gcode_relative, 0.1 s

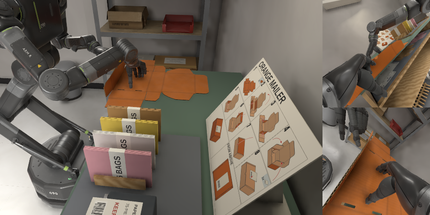R 462 -25 836, 1 2 -100, 9 100 2, 94, tips 15 -7 125, 21 101 125, 4 102 125, -12 102 122, -28 101 104. L 318 58 853, 48 -39 -79, -65 44 -61, 63, tips 15 9 124, 14 -94 127, 7 -44 75, -10 -40 66, -22 -39 59. Base. Camera 699 -1024 1370, -8 82 -56, 99 11 1

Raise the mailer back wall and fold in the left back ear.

T1 G91 G1 X-0.3 Y-0.3 Z1.3 A0.0 B0.0 C0.0 S75.8
T2 G91 G1 X-3.3 Y-0.5 Z-1.0 A0.0 B0.0 C0.0 S65.5
